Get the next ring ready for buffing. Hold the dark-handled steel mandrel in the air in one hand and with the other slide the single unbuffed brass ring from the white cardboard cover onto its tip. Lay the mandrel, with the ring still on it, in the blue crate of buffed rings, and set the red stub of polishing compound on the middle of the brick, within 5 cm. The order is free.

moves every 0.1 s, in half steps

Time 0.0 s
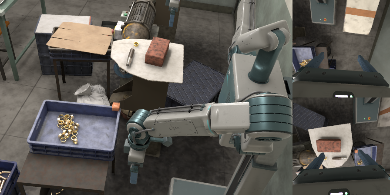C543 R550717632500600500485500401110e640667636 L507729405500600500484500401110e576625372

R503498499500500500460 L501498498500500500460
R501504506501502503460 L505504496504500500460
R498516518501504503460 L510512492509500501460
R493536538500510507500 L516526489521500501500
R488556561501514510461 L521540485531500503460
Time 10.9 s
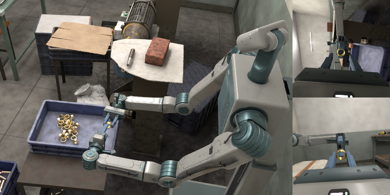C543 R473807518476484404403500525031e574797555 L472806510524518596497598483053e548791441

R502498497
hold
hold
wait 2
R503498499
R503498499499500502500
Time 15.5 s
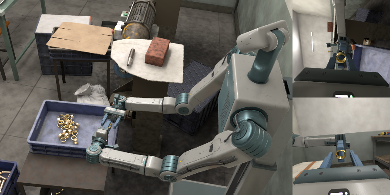C543 R474808518476483404403500524055e574797555 L475808521524515596498599485031e549791447

R511506547506500499517
R510512570511498497500
R506518584521498497500
R499522580529498495500
R493522571539496494500
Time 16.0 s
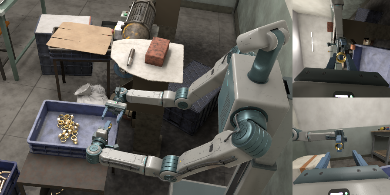C543 R475811531477493403403499523072e574795564 L475808521524515596498599485031e549791447

R488522564545496493500
R488522561546496494500
R488522561546496494500
R491524563545496493500
R494524565546498491500
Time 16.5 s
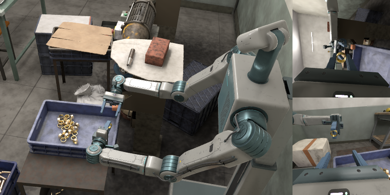C543 R472817547480529406402497520072e569790572 L475808521524515596498599485031e550791447

R500524564546498491500
R502524565548496492500
R504524564546496494500
R506526565546496494500
R511526566546496494500
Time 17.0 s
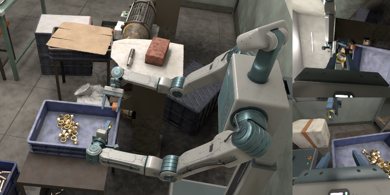C543 R472824561485560421401496516072e567787577 L475808521524515596498599485031e550791447

R512524567545496493500
R514524568546496491500
R514524568546496491500
R515524566548496492500
R517524567546496494500
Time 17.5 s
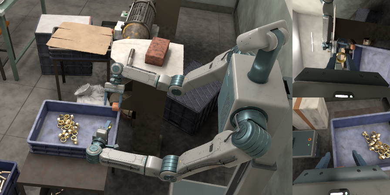C543 R474829574491581442401498512072e566785579 L475808521524515596498599485031e550791447

R517524567546496494500
R518524568546496494500
R520522567545498493500
R519522564543498492500
R517516556538498493500
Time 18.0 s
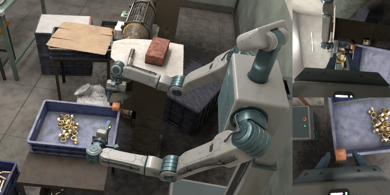C543 R478835590497597475400499509072e567786578 L475808521524515596498599485031e550791447

R513512544529498495500
R509506527520498498500
hold
R502498504
hold
hold
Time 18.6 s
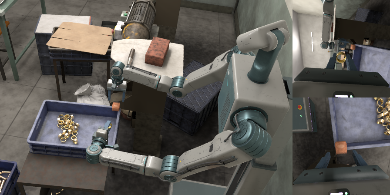C543 R480837595499599486400500508072e567786577 L475808521524515596498599485031e550791447

R501508498
R500520496
R502538494
R502546494
R502548494
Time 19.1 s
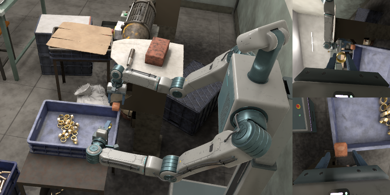C543 R479844595499599486400500508072e567787576 L475808521524515596498599485031e550791447

R502540494
R502532494
R502526494
R502516494500498500500
hold
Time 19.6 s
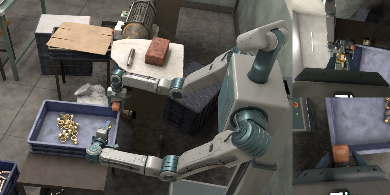C543 R479850594499599486400500508072e567787575 L475808521524515596498599485031e550791447

hold
R501498498500500500460
R503498499500500500460
R503496499500500500460
R503496499
R501496498500500500460
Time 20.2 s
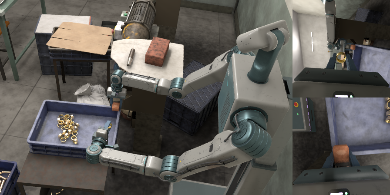C543 R479851594499599486400500507044e566787575 L475808521524515596498599485031e550791447

R501496498502500501490
R501496498502500501490
R501496498500500500490
hold
hold
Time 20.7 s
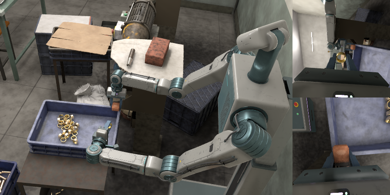C543 R479851594499599486400500507043e566787575 L475808521524515596498599485031e550791447

hold
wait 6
R502478497
R501456498
R497420505
R489394514
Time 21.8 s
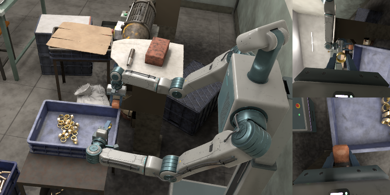C543 R479845594499599486400500507043e567787575 L475808521524515596498599485031e550791447

R477376528
R470372540
R464372550500498500500
R460372553
R460372555500496500500
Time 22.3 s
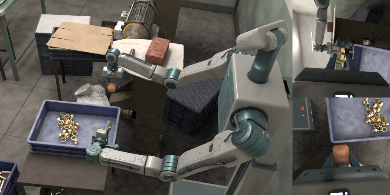C543 R471817604499599486400500506043e559777582 L475808521524515596498599485031e550791447

R462372556
R472374560
R485374566502498501500
R505380571505498508500
R525388577507498516500
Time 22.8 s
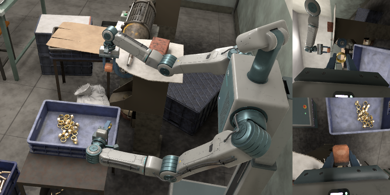C543 R467791618497599487400498504043e550760590 L474808521524515596498599485031e550791447

R550402581510500525500
R570416584512502529500
R591432581510502525500
R604444575508500521500
R613456569
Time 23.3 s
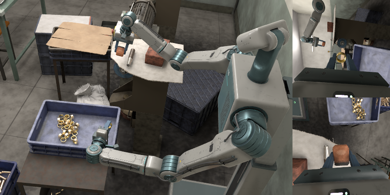C543 R484775636479598494402479504043e567764608 L475808521524515596498599485031e550791447

R619466566503498507500
R624474562500496500500
R627480561498496496500
R630482560496496495500
R631484561495498492500
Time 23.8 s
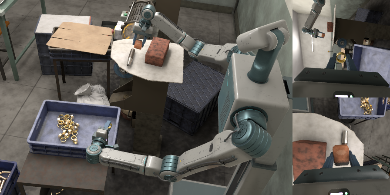C543 R510771649479598493402479502043e595759627 L475808521524515596498599485031e549791447

R633484560494496487500
R632486557493496481500
R623500552491494473500
R610520543491494469500
R576538529493494474500
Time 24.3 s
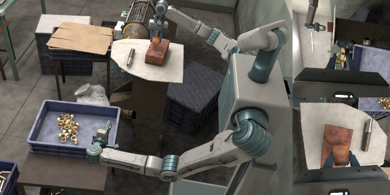C543 R536772661496599487400496499043e619744639 L475808521524515596498599485031e549791447

R544548516
R520544506 L501498498
R510534499501500498523
R505518496
R502506497500500500500
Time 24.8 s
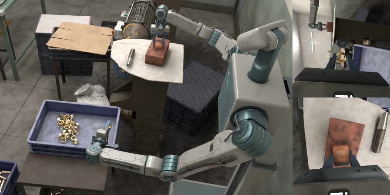C543 R539781663501599486400500498050e622745639 L475808521524515596498599485031e549791447

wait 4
R504496498
hold
hold
hold
R502478497
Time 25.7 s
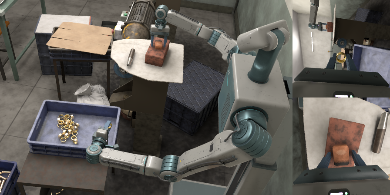C543 R539781663500599486400500498066e622745639 L475808521524515596498599485031e549791447

R499460497501500503487
R486436503504502509500
R465428511504506519500
R430442525504510524500
R398470535502512523500
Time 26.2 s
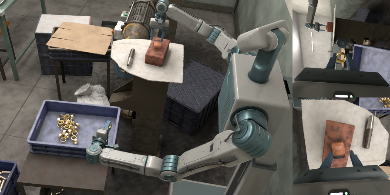C543 R534770665492599488400492501053e619743640 L475808521524515596498599485031e549791447

R373500536499514516500
R365518526496514507500
R370534496489514498500
R386546464484512492500
R411558432478510486500
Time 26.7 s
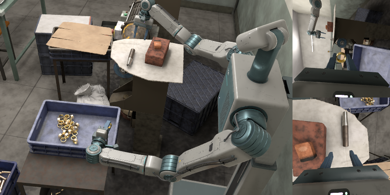C543 R507774669486597483401487511053e585751628 L474809521524515596498599485031e549791447

R436562417476506482500
R461554423479504484500
R476540440486502489500
R490522463493502493500
hold
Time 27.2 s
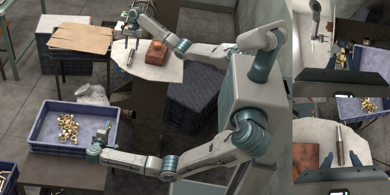C543 R497785655495595470401499516053e572753619 L475809521524515596498599485031e550791447

R503500492498500499500
hold
hold
R503506495
R504518490
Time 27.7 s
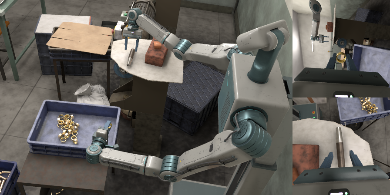C543 R497786654495595469401500516053e572753619 L475808521524515596498599485031e550791447

R505534484
R505544482
R505544482
R503540483
R501532487
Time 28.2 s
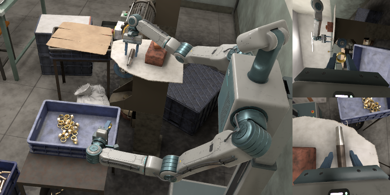C543 R498795651495595469401500516053e574758617 L475808521524515596498599485031e550791447

R501526487
R501516491
hold
hold
R502500497500500500460
